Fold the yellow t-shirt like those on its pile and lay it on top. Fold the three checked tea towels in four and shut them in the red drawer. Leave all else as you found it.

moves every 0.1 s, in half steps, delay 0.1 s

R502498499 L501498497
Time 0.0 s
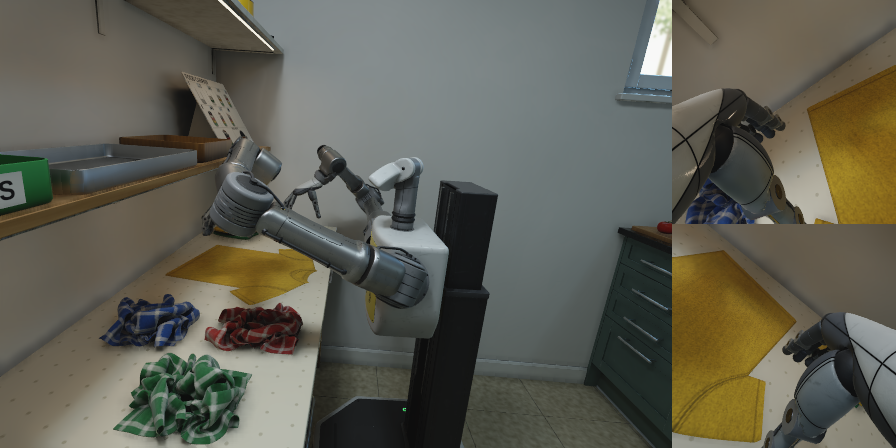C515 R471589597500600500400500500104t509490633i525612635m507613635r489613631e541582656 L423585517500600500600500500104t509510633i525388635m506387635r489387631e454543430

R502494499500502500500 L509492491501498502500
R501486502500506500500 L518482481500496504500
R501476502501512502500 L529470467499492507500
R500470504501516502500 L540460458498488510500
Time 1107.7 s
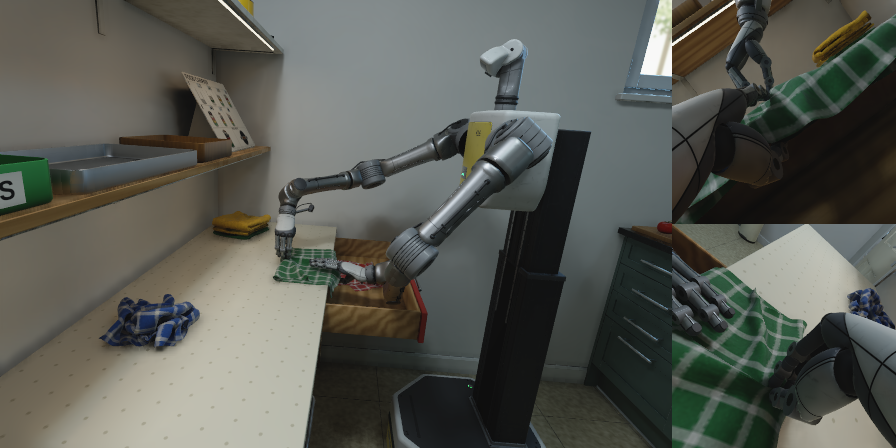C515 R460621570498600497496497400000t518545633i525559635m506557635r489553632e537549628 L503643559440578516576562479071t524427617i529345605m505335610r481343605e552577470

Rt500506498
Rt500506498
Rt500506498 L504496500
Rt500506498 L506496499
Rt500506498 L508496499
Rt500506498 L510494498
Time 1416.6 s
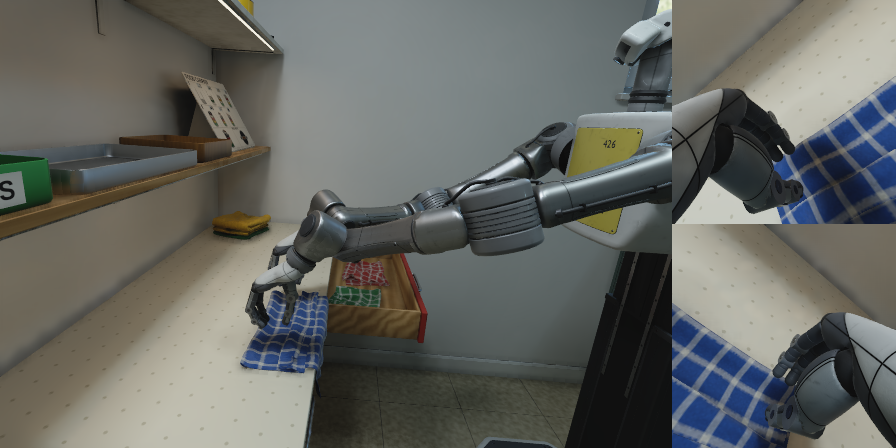C515 R472609488507600500400507501030t515528634i525574636m507574635r488574631e577557520 L471609434507600499599493493030t515473635i524427636m507426635r489426631e562530381

R502504499t500502500i500498500m500498500r500498500 L501504502t501495500i500502500m500502500r500501500
R499510498499500503500t501505500i500494500m500495500r500494500 L499510503499500503500t501492500i500506500m500505500r500505500
R498516496500498504500t501508500i500491500m500492500r500491500 L495518504500500504500m500509500r500508500
R501522497501498506500t501504500i500494500m500495500r500495500 L494522505501498506500t501494500i500506500m500505500
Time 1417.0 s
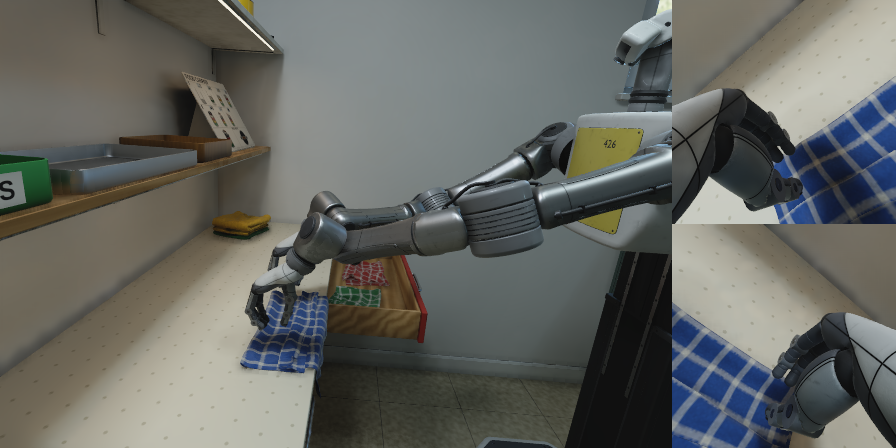C515 R472610487506600500400506501026t515530634i525572636m507572635r488572632e577557519 L470610435506600499600494493024t515469635i524429636m507428635r489427631e562531382

R500526496501500506500t501503500i499494500m500495500r500495500 L496526506501498508500t501496500i500506500m500505500r500505500
R501530497499500507500t500503500m500496500 L497530503501498508500t500496499i500503499m500501499r500504500
R503530497500500509500 L501532502501500506500t501492497i500504498m500503499e504524524
R504532500t500499500m500499500 L501528502501500506500t500500499i500501500m499500500
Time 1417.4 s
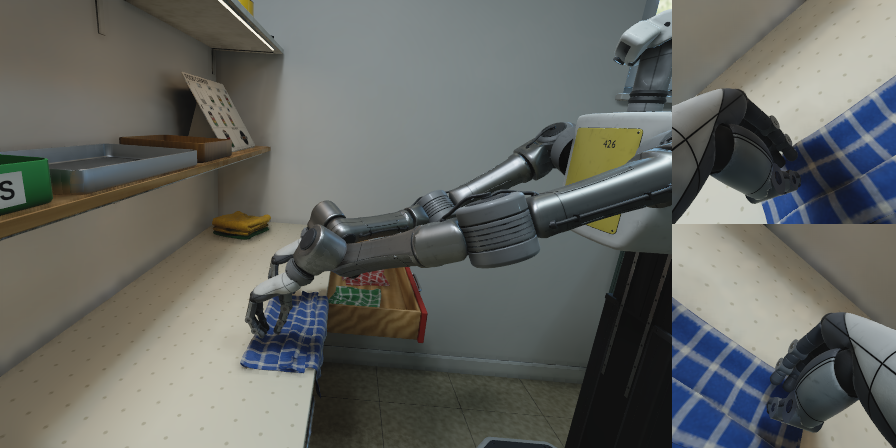C515 R471616486502600500400502500013t516535634i525563636m507565635r488564632e579559517 L468616436502600500600498494010t516462635i524436635m507435635r489435631e563536385

R503526501500500504500t500504499i500497499m500498499 L503526501t500498499i500502500m500501500
R503522501t500501500i501500500m500499500 L504524500t500495499i500504499m500502499
R504516500i500500499 L504516500t501491498i499505498m500503499
R504512500t500504499i500498499m500499500 L503510501t500493498
